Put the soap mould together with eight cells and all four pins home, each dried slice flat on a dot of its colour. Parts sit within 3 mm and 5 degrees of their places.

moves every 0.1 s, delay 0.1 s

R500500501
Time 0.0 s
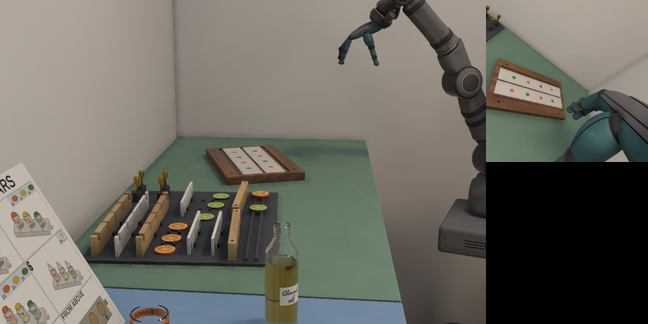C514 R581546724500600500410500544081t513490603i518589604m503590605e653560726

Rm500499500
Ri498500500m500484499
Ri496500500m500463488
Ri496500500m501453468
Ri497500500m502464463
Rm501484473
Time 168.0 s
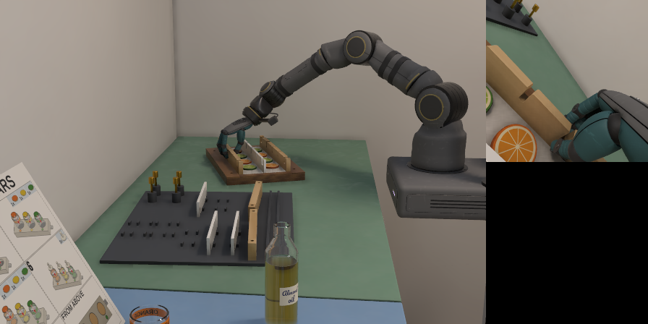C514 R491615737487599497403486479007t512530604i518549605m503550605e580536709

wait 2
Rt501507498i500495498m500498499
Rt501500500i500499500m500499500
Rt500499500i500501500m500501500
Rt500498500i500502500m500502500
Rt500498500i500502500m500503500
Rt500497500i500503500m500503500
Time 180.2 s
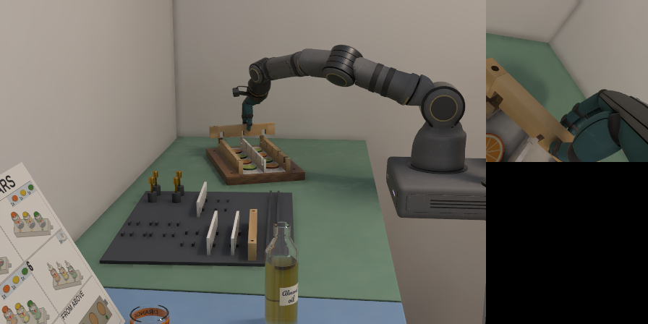C514 R505602774495600501480498598011t513527604i518550605m504551605e564544688

R500509500
R500508500
hold
hold
hold
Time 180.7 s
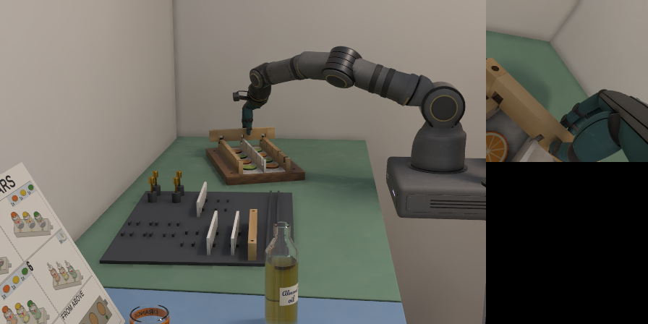C514 R505605774495600501480498598011t513527604i518550605m504551605e564546688

hold
R501503500504500501500
R501506500508499502500
R501508499509499503500
R500507499507499502500
R500505499504500501500
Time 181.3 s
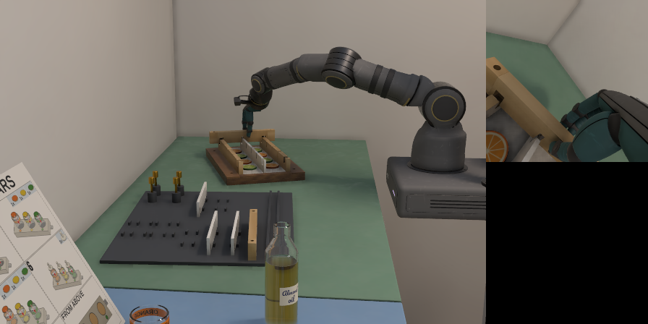C514 R505607774492599509479490597011t513527604i518551605m504551605e563546684

R500503499
R500502498500500500500
R501501499498500500500
R500503500495500499500
R500505502492500498500
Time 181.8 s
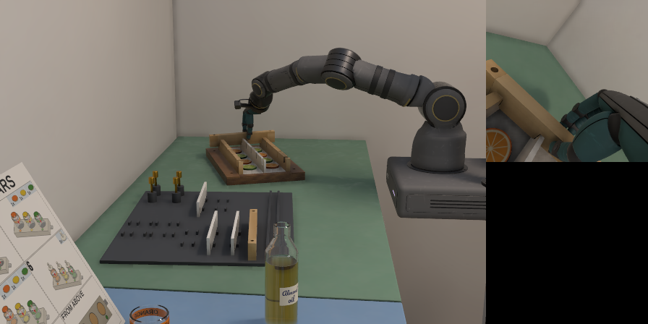C514 R505608773492599509479490597011t513527604i518550605m504551605e563546683

R500509502492500498500
R500511503493500499500
R501512502
R500509501498500500500
hold
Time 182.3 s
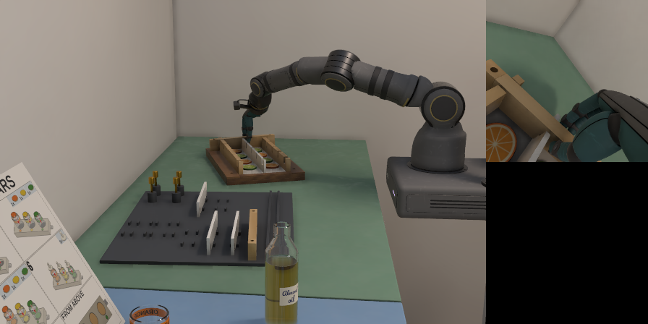C514 R505612774494600501479498598011t513527604i518550605m504551605e563548688

R500502500
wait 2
Rt501512497i499492498m500497499
Rt500504499i500497499m500499499
Rt500499500i500501500m500501500
Rt500499500i500501500m500501500
Rt500498500i500502500m500502500
Rt500498500i500502500m500503500
Rt500496500i500504500m500504500
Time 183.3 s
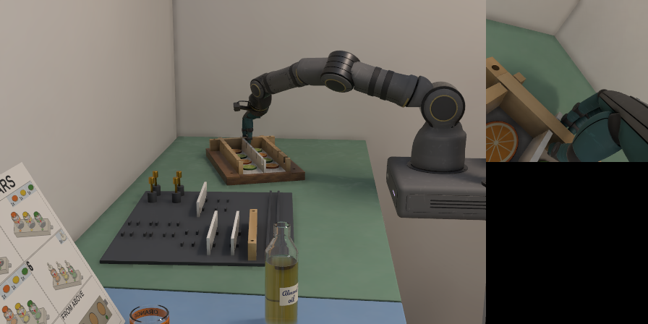C514 R505612774494600501479498598016t513525604i518553606m503553605e563548689

Ri500504500m500504500
Rt500498500
Ri500502500
hold
hold
R500488500
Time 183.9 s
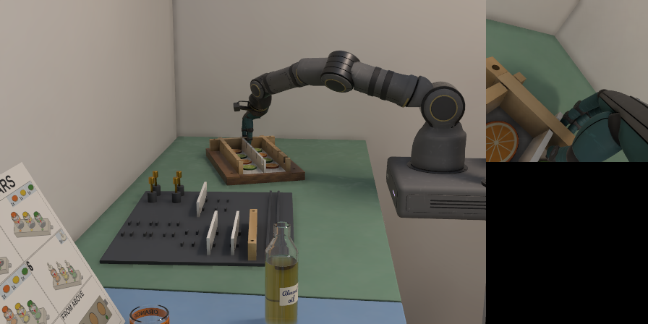C514 R505612774494600501479498598024t513521604i518557606m503558605e563548689

R500476497
R500466483
R500464466500499500500t500501500i500499500e503473466
R500472450500495500500m500499500
R500481440500490499500
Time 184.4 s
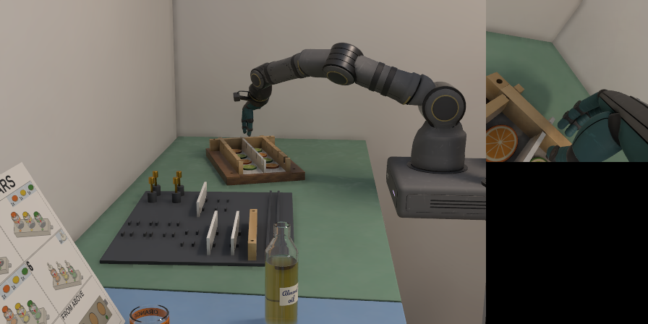C514 R505602766494600501478498598023t513522604i518557606m503557605e564541681

R500490433500485499500
R500494429500481498500
R500497425500481498500
R500499424500482499500
R500500423500484499500
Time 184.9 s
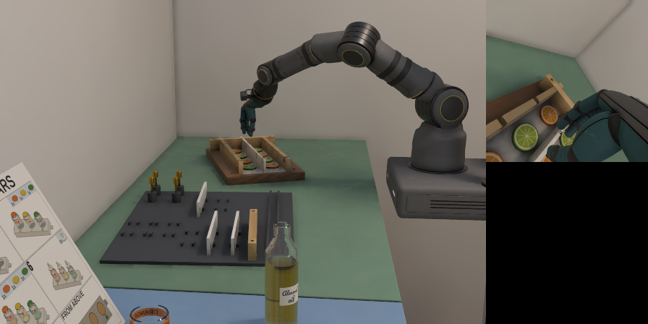C514 R505599739495600500457497590022t513522604i518557606m503557605e572527663

R500500423500484499500
R500500423500484499500
R500500423500485499500
R500500423500485499500
R500500423500485499500e527494467
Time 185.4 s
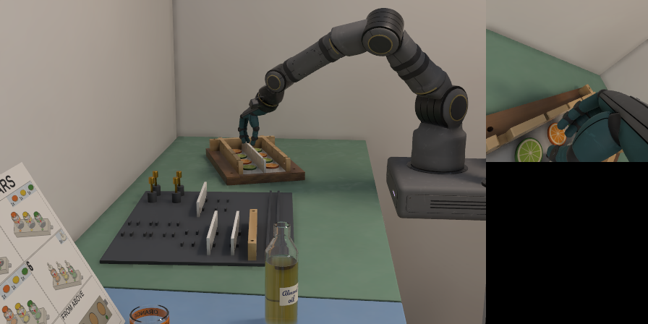C514 R505599709495600500439497579022t513522604i518557606m503557605e583520649

R500500424500485499500e526496469
R499500424500485499500e525498471
R499500424499485499500e525499474
R499500424500485499500e524500476
R500500423500485499500e523502478
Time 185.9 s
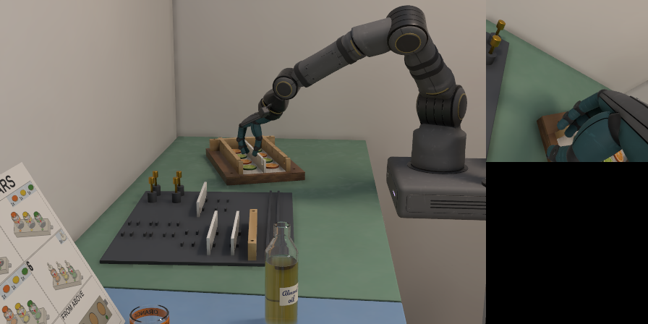C514 R505599679496600500424497565022t513522604i518557606m503557605e593519637

R500500423500485499500e522503479
R500500424500484499500e520505480
R499500424500484499500e517506482
R499500424500484499500e515507483
R500500423500485499500
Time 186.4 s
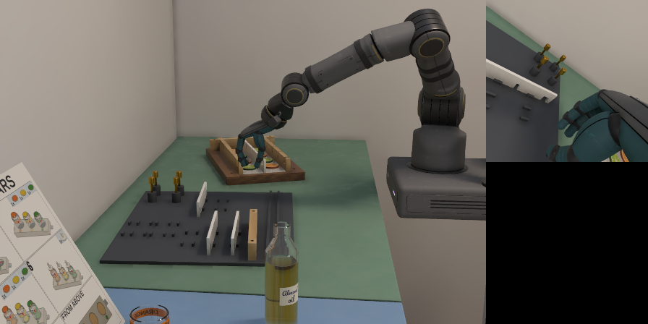C514 R505599649498600500413498548022t513522604i518557606m503557605e601521629

R500500423500485499500
R500500423500485499500
R499500424500485499500
R499500424500484499500
R500500426500482499500
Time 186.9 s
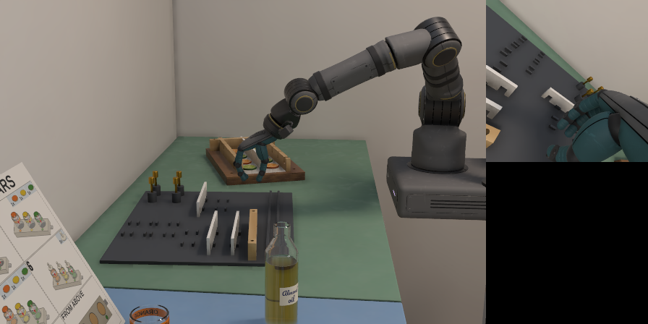C514 R505599619499600500405499530022t513522604i518557606m503557605e604526623

R500501429499480500500
R500502433499480500500
R499505437499482500500
R499510439500487499500
R499515442
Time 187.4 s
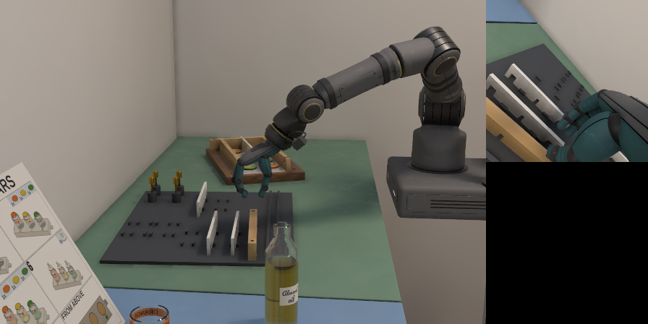C514 R505601592500600500400500506022t513522604i518557606m503557605e601531620

R500520454
R500522470
R500517485
hold
hold
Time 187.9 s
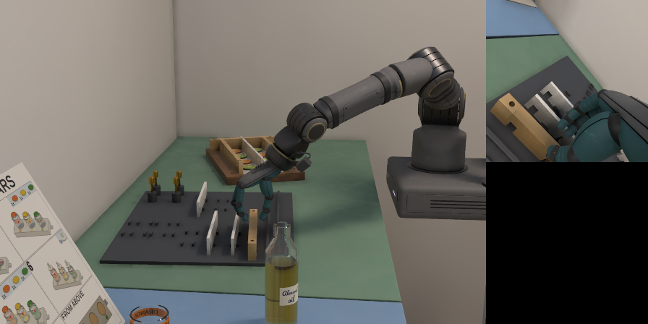C514 R505608580501600501400500503022t513522604i518557606m503557605e598540616

hold
hold
R500499501
hold
R500499502
hold
hold
R500499501
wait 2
R499506501
R498513501
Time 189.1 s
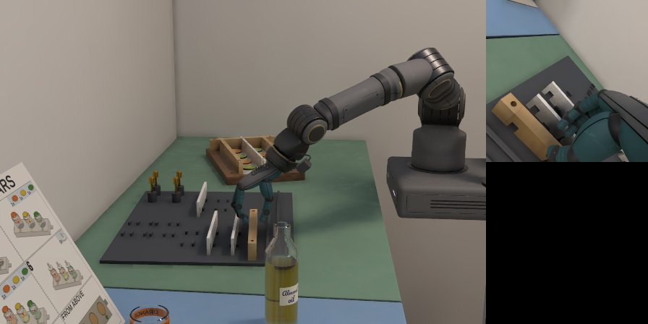C514 R505608580500600500400500503022t513522604i518557606m503557605e598540616

R498518501
R499518501e500511496
R500513501
R500507501
hold
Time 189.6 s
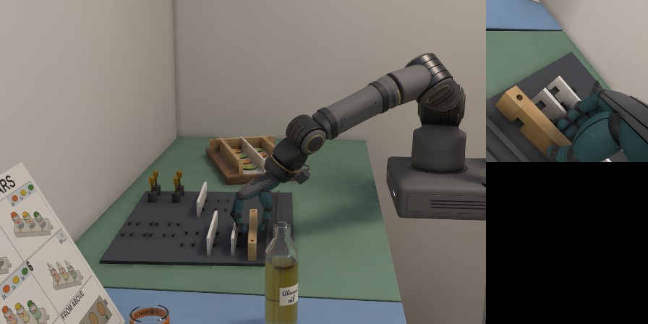C514 R505614580500600500400500503022t513522604i518557606m503557605e598544615

Rt500502500i500496500m500498500
Rt500504500i500494500m500495500
Rt500504500i500494500
Rt500504500i500494500m500495500
Rt499500500i500498499m500495500
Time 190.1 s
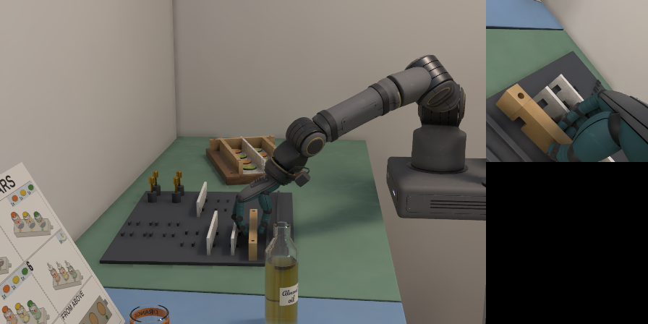C514 R504614580500600500400500503014t513525605i518552606m503552605e598544615

Ri499497499m500499500
Rt500507498i499494498m500499499
Rt501515495i499491497m500498498
Rt502519494i499489496m500496498
Rt502517494
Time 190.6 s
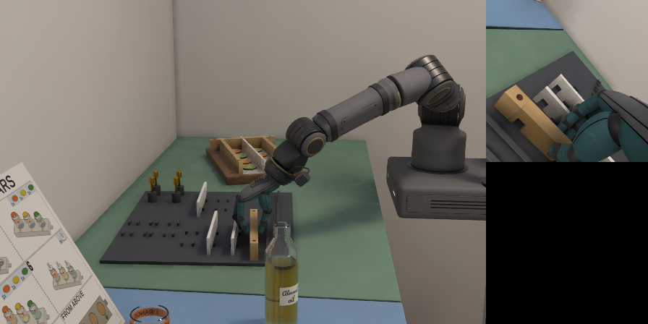C514 R504614580500600500400500503012t513526604i518550605m503551605e598544615

Rt502516495
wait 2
R500493501
R500486501
R500474501
R500465503
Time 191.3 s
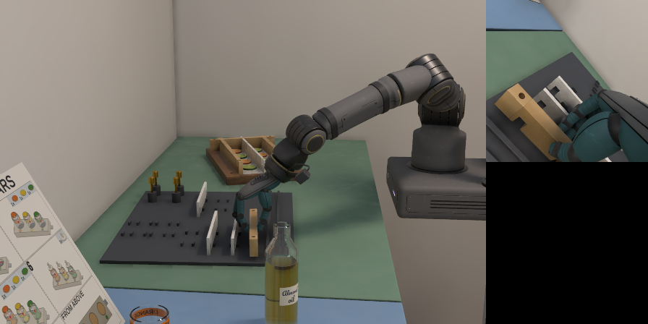C514 R504611580500600500400500503011t512527604i517550605m503551605e598542615

R500454511
R501450523
R502456537500504500500
R503467547500508500500
R503480552500515500500
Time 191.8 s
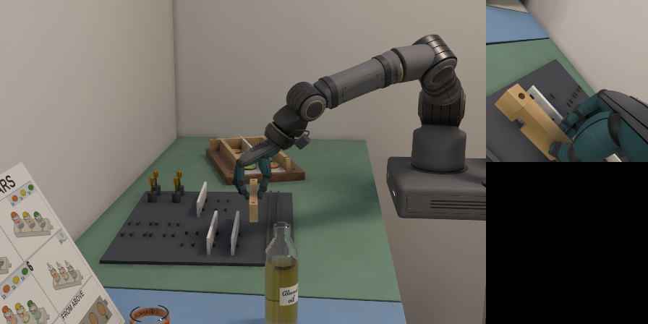C514 R505595589500600500400500506011t512527604i517550605m503551605e602531620

R502488554500520500500
R502493557500523500500e511494500
R502495562500524500500
R503497568500524499500
R504498573500524499500
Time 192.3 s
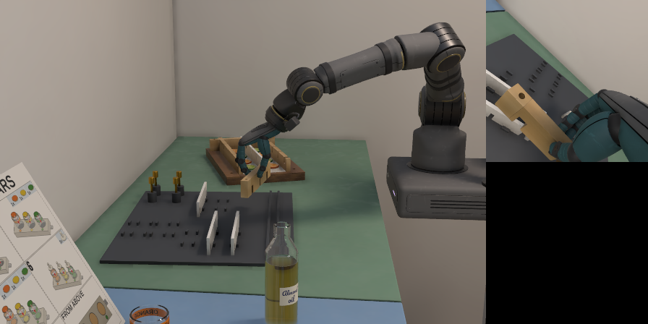C514 R506592611500600499406500534011t512527604i517550605m503551605e606527622

R504499575500523499500
R503499576500523500500
R503500576501523500500
R503500576501523500500
R504500575501523499500e489501504
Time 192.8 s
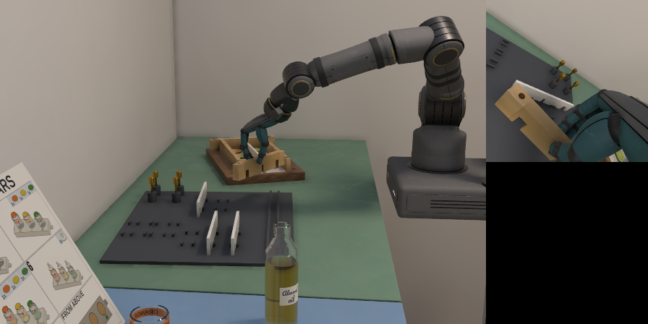C514 R507592640500600499421500561011t512527604i517550605m503551605e605524625

R504499575500522499500e485502505
R504499576500522500500e482503507
R503499576500522500500
R503500574500523500500
R503500571500524500500
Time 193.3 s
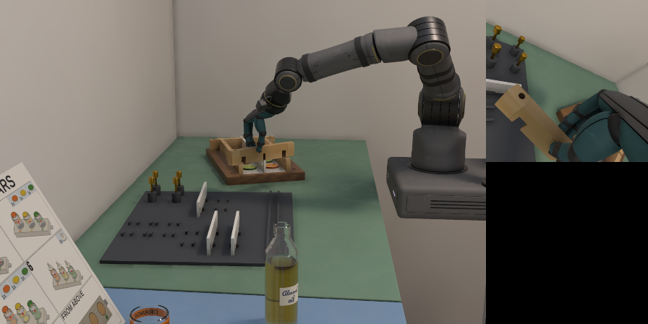C514 R508591668500600499442501582011t512527604i517550605m503551605e598525628

R503501564500524500500
R503501556500525500500
R503502549500524499500
R503503547501522499500
R502506550501515500500
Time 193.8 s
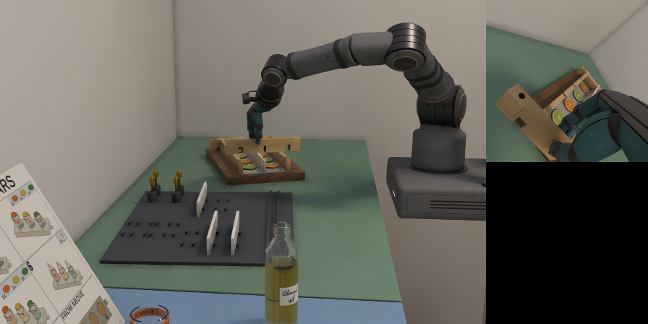C514 R509592690501600499472501596011t512527604i517550605m503551605e587529632

R502510552
R502515545500503500500
R502516533
R501513518
hold
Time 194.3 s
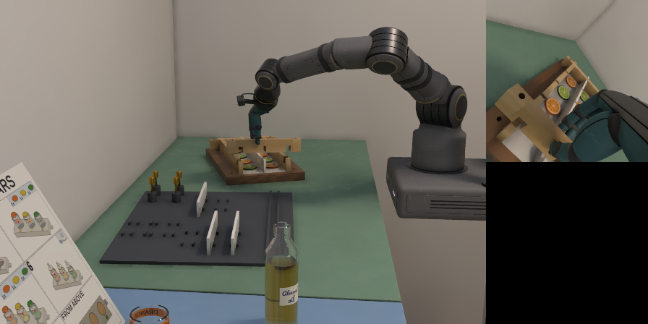C514 R509597706501600499479501598011t512527604i517550605m503551605e580531638

hold
hold
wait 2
R499502501501501499500
R499504501502501498500
R498506501503502498500
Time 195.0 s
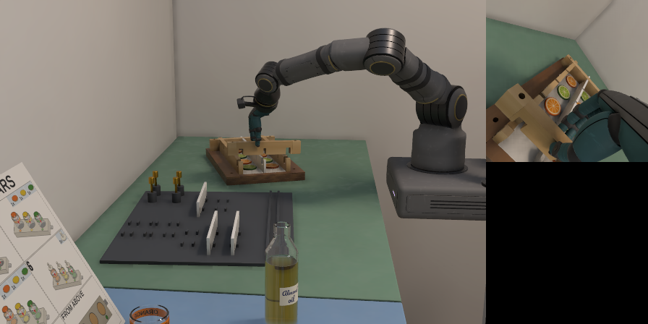C514 R509599707501600500479501598011t512527604i517550605m503551605e579532638

R498507501503501498500
R498507501502501498500
R499508501
R500509501
R500508501
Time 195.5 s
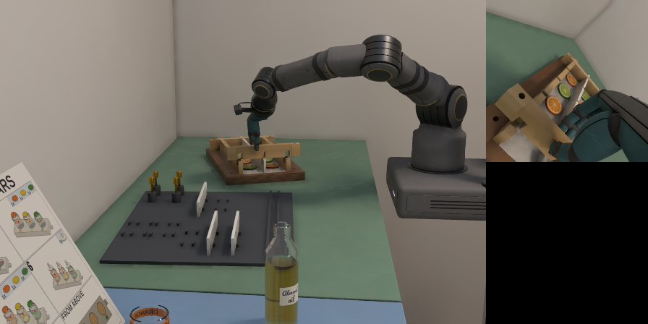C514 R509602707504600502480498598011t512527604i517550605m503551605e577535637

R500506501
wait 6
R500500501
hold
hold
R500503499505500501500
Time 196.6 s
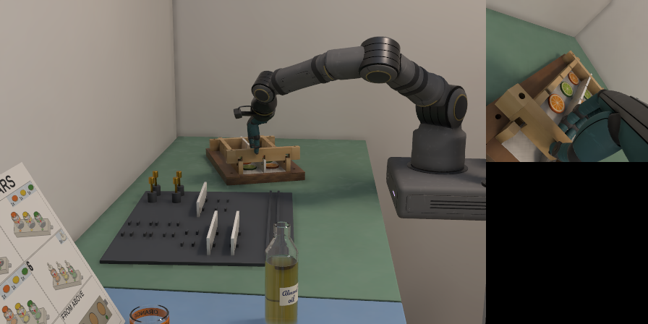C514 R509603707504600502480498598011t512527604i517550605m503551605e577536637

R500505499509500502500
R500508498510500502500
R501507499508500502500
R500505499
R501503499
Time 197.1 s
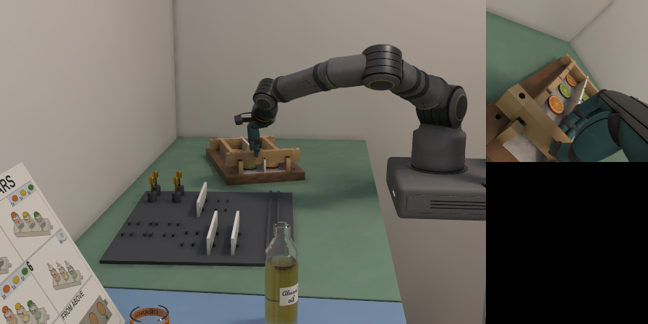C514 R509606706502599512480489597011t513527604i517550605m503551605e578540632

R501502499499500500500
R501502500498500499500
R500503502494500498500
R499505503492500498500
R499508504491500498500
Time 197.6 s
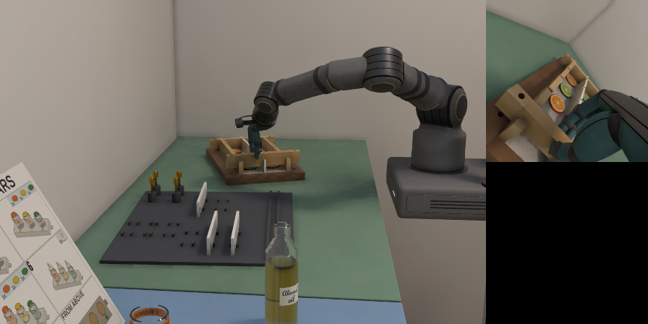C514 R509607706502599510480491598011t513527604i517550605m503551605e577539634

R500511503
R500510502496500499500
R500508501t501515495i501489497m500495498
R500505501
hold
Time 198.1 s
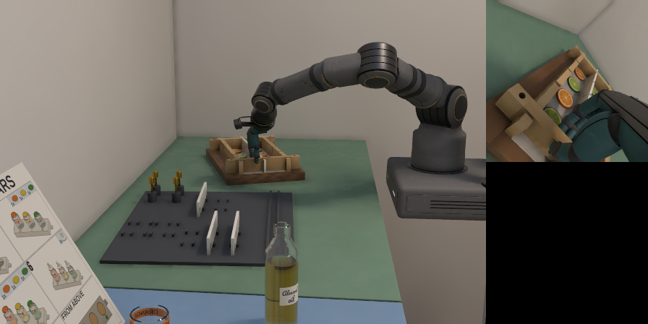C514 R509610707504600503480498598011t513527604i518550606m503551605e575538637

Ri499490497
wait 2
Rt500508498i499495498m500498499
Rt501500500i501500500m500499500
Rt500499500i500501500m500501500
Rt500499500i500502500m500502500
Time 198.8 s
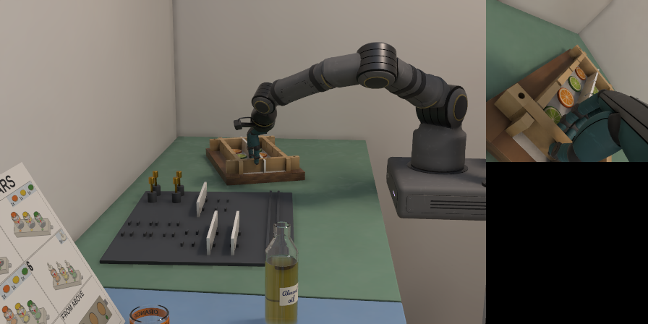C514 R509611707504600503480498598014t513525604i519551606m503551605e575539637

Rt500498500i500502500m500503500
Rt500498500i500503500m500503500
Rt500495500i500507499m500505500
Rt500496500i499506499
Rt500499500i499504499
